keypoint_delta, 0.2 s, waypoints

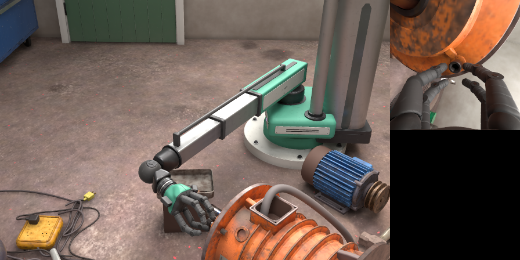R 18 898 989, 67 23 -71, 32 -95 -1, 28, tips 19 -22 147, 18 22 147, -18 22 147, -18 -22 147. Camera 1184, 0 51 86, 100 1 0

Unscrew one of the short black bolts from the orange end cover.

R499503501516510520485512485i500500500m500501500r500500500
